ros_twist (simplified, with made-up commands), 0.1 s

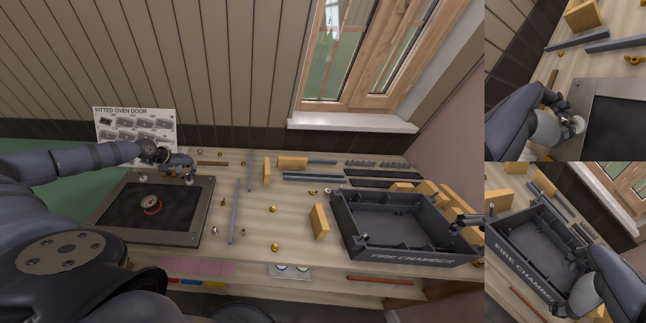R 508 -401 185, 0 0 -100, 82 57 0, 63, tips 15 8 124, 23 86 126, 6 86 125, -10 40 66, -21 39 60. L 459 467 69, 0 0 -100, -91 42 0, 11, tips 15 -32 124, 24 -59 125, 6 -56 126, -10 -43 56, -22 -42 51. Base. Head 26 42. Camera 125 37 599, 67 33 -67, 44 -90 0

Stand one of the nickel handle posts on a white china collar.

right_twist: {linear: {x: 0.000, y: 0.000, z: 0.000}, angular: {x: 0.00, y: 0.00, z: 0.00}}
right_gripper: {position: 0.063}
right_thumb: {thumb_x: 0.000, thumb_y: 0.000, thumb_z: 0.000}
right_index: {index_x: 0.000, index_y: 0.000, index_z: 0.000}
right_middle: {middle_x: 0.000, middle_y: 0.000, middle_z: 0.000}
right_ring: {ring_x: 0.000, ring_y: 0.000, ring_z: 0.000}
right_little: {little_x: 0.000, little_y: 0.000, little_z: 0.000}
left_twist: {linear: {x: 0.001, y: 0.000, z: -0.021}, angular: {x: 0.00, y: 0.00, z: 0.00}}
left_gripper: {position: 0.000}
left_thumb: {thumb_x: 0.000, thumb_y: 0.000, thumb_z: 0.000}
left_index: {index_x: 0.000, index_y: 0.000, index_z: 0.000}
left_middle: {middle_x: 0.000, middle_y: 0.000, middle_z: 0.000}
left_ring: {ring_x: 0.000, ring_y: 0.000, ring_z: 0.000}
left_little: {little_x: 0.000, little_y: 0.000, little_z: 0.000}
cmd_vel: {linear: {x: 0.000, y: 0.000}, angular: {z: 0.00}}
head: {pan: 0.00, tilt: 0.00}
